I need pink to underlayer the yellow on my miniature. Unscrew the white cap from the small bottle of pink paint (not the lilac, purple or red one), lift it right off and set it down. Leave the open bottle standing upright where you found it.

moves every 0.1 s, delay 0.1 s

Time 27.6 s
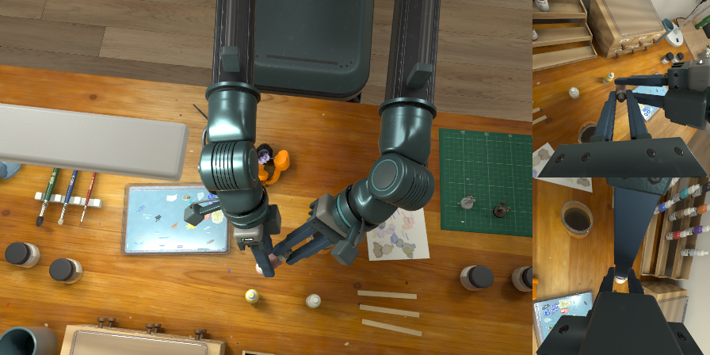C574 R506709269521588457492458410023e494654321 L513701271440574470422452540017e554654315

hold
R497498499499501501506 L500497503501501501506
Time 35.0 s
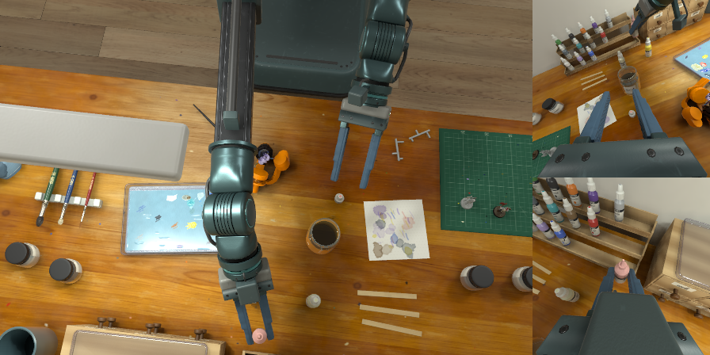C574 R502720239517565426403500477023e493679310 L543712305483553417408520532042e559679382

R500513501e500515500 L500514501e499515499
R500521501e501521498 L500522501e499521498
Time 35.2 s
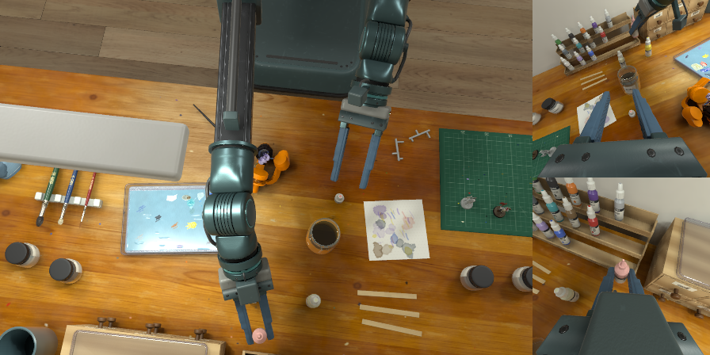C574 R502721239517565426403500477023e493680310 L543713305483553417408520532042e559680382

R500525501e501523497 L500525500e499523497
R500526501e501522496 L500526500e499522497
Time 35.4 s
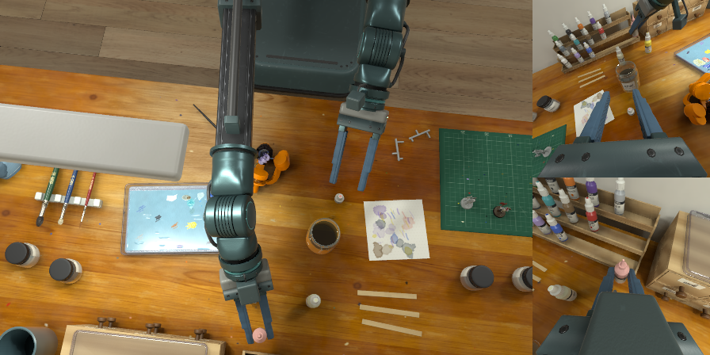C574 R502726239517566426403500477023e493685310 L543718305483553417408520532042e559685382

R500524500e501522497 L500524501e499522498
R500518500e500522501 L500519501e500522501
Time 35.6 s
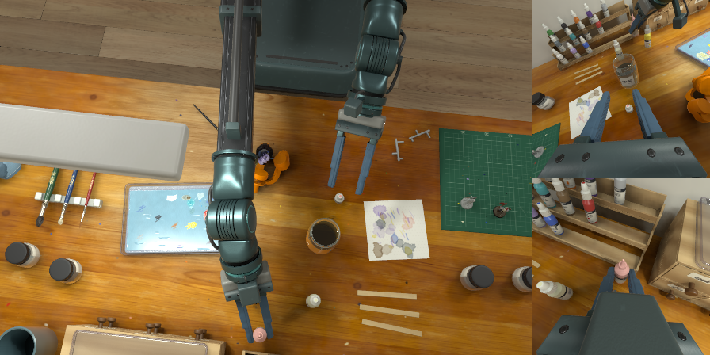C574 R502733239517567427403500477023e493692309 L543725305483554418408520532042e559692381

R500510501e500515502 L500510501e500515502
hold
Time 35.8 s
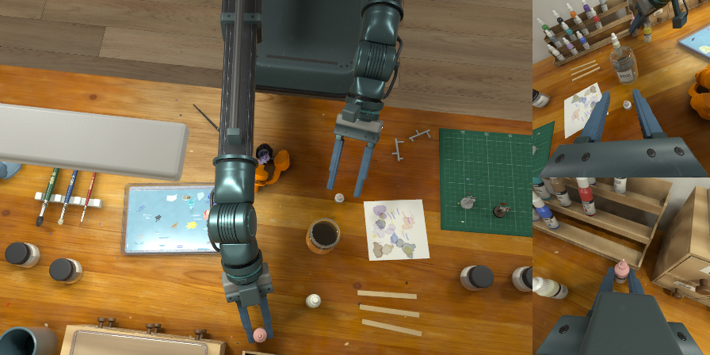C574 R502736238517566427403500477023e493695309 L543728305483554417408520532042e559695382

R500498501
hold
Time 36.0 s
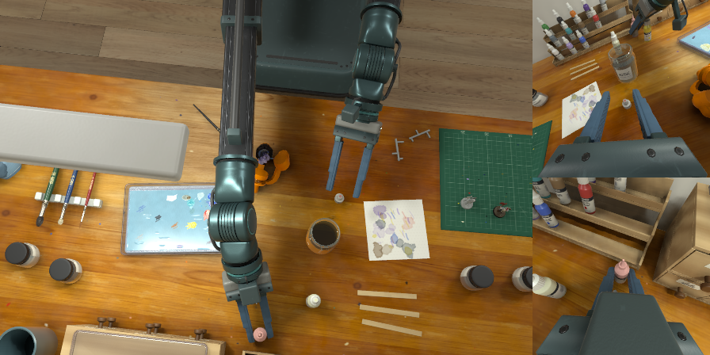C574 R502737239517565426403500477023e493696310 L543729305483553417408520532042e559696382

hold
R500498501500500500525
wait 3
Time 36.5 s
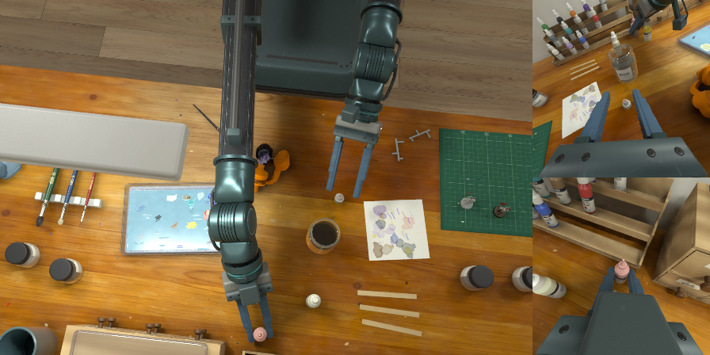C574 R502737239517565426403500477023e493696310 L543729305483553417408520532042e559696382

hold
hold
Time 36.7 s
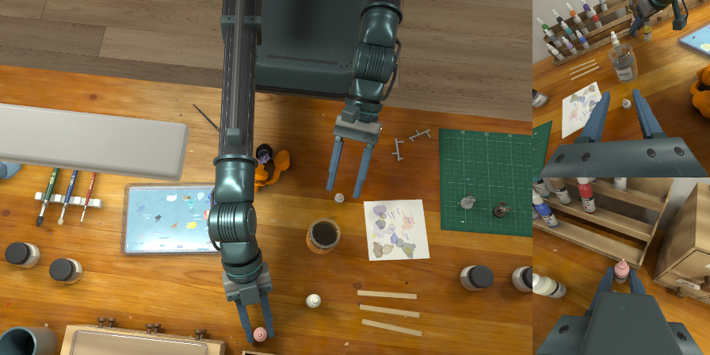C574 R502737239517565426403500477035e493696310 L543729305483553417408520532042e559696382

hold
hold
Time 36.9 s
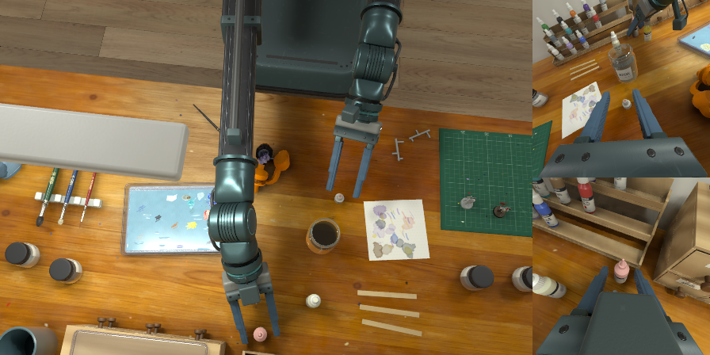C574 R502737239517565426403500477048e493696310 L543729305483553417408520532042e559696382

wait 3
R500494500e501496499 L500494501e500496500
R500487500e501489499 L500488501e500489500
R500480501e501482499 L500480501e500482499
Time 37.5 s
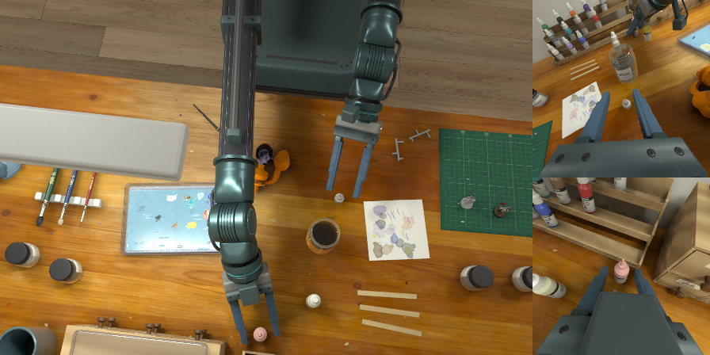C574 R502737239517565426403500477048e493695310 L543729305483553417408520532042e559695382

R500474501e500479501 L500475501e500479500
R500469501e500477502 L500470501e500477502
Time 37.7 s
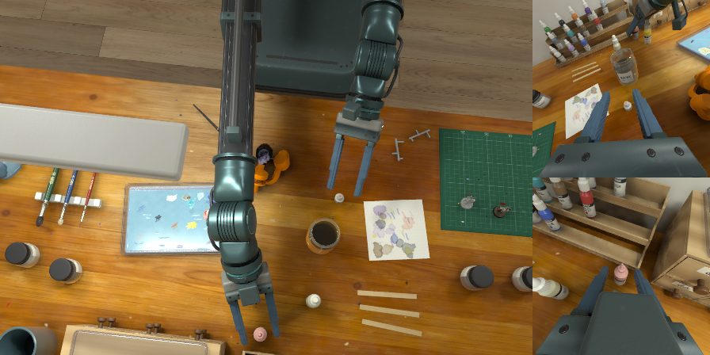C574 R502733239517565426403500477048e493692310 L543725305483553417408520532042e559692382

R500468501e500477503 L500469501e500477502
R500472501e500478501 L500472501e500478500
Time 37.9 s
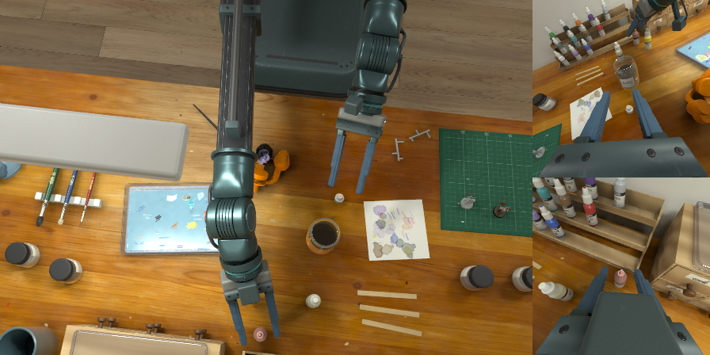C574 R502726239517564425403500477048e492684311 L543718305483552416407520532042e559684383

R500472501e500478500 L500473500e500478500
R500472501e500478500 L500473500e500478500
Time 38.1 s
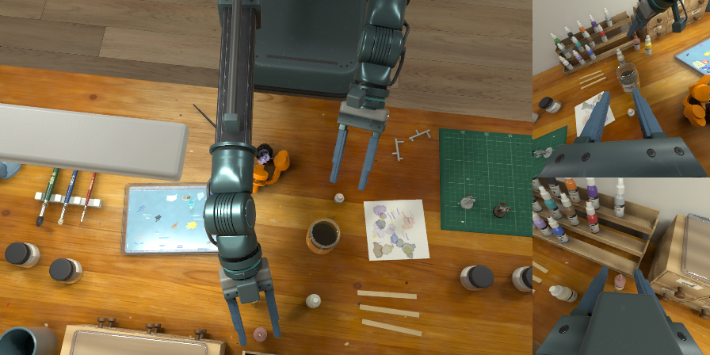C574 R502722239518564425403500477048e492682311 L543714305483551416407521532042e559682383

R500472501e500478500 L500472501e500478500
R500473500e500478499 L500473501e500478500
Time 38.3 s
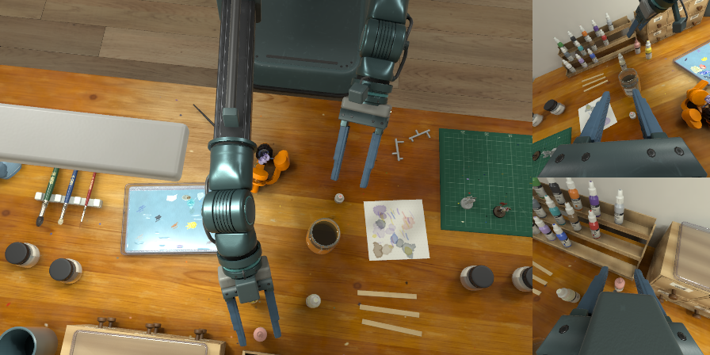C574 R502717239518564425403500477048e492677311 L543709305483551416407521532042e559677382

R500473500e500478499 L500474501e500478500
R500472501e500478500 L500473501e500478500
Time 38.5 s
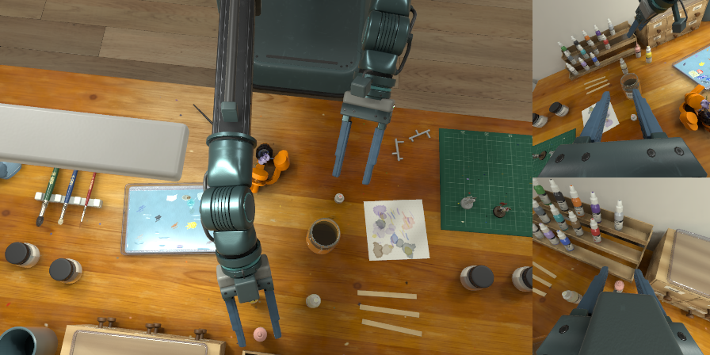C574 R502711239518564425403500477048e492669310 L543703305483551416407520532042e559669382

R500474501e501478499 L500475501e500478499
R500479501e501479497 L500480501e499479497
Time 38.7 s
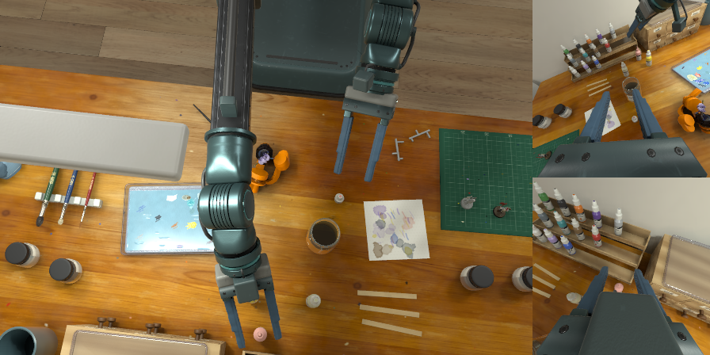C574 R502707239518564425403500477048e492667310 L543699305483551416407520532042e559667382

R501487501e501486497 L500487501e499486498
hold
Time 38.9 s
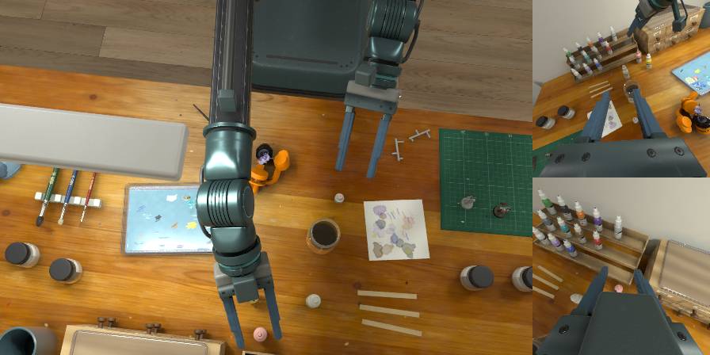C574 R502703239517565426403500477048e493662310 L543695305483553417408520532042e559662382

hold
hold
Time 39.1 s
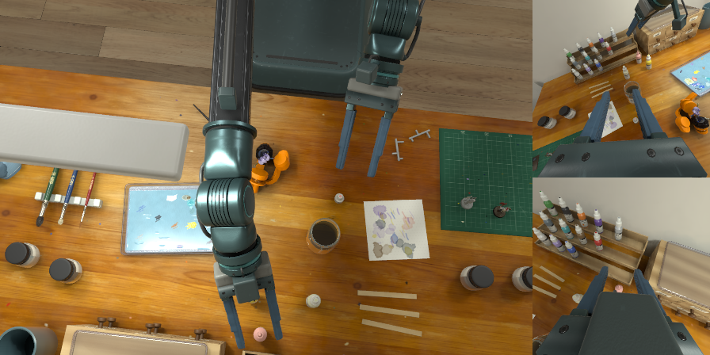C574 R502702239517565426403500477048e493661310 L543694305483553417408520532042e559661382

hold
hold
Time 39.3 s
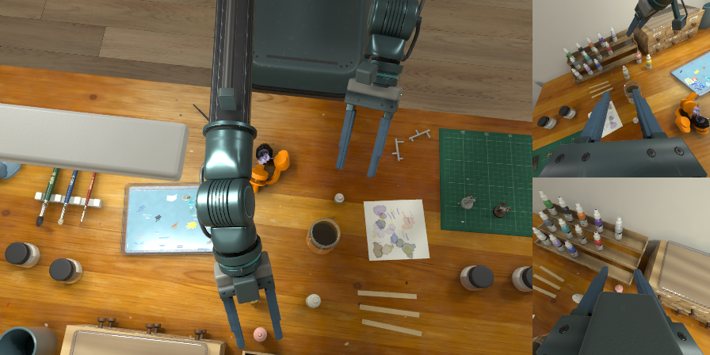C574 R503702239517565426403500477048e493661310 L543694305483553417408520532042e559661382

hold
hold
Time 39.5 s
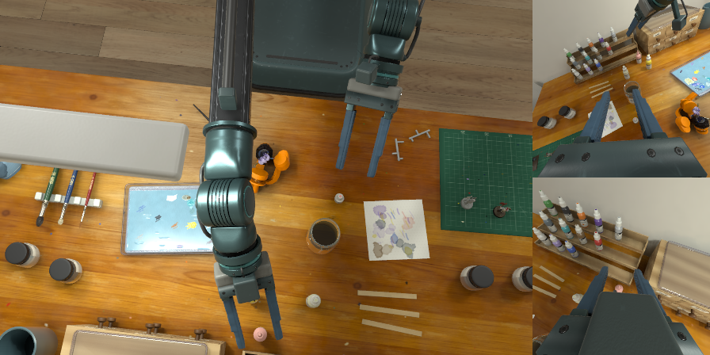C574 R503702239517565426403500477048e493661310 L543694305483553417408520532042e559661382

hold
hold
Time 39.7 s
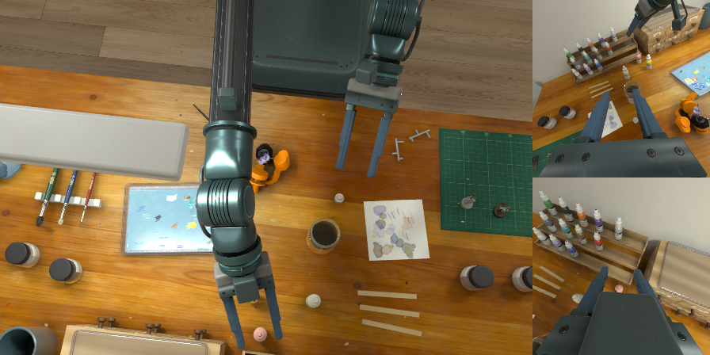C574 R503702239517565426403500477048e493661310 L543694305483553417408520532042e559661382

hold
hold
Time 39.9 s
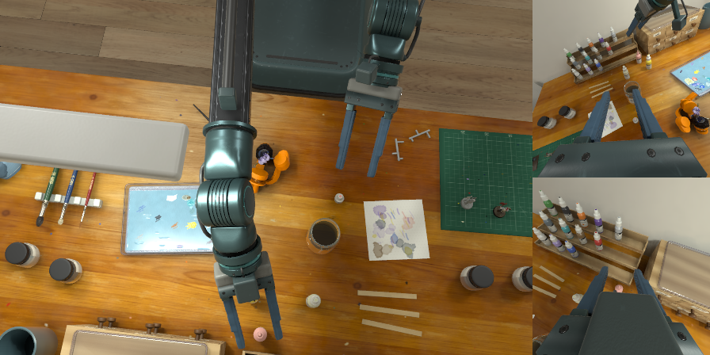C574 R502702239517565426403500477048e493661310 L543694305483553417408520532042e559661382

done
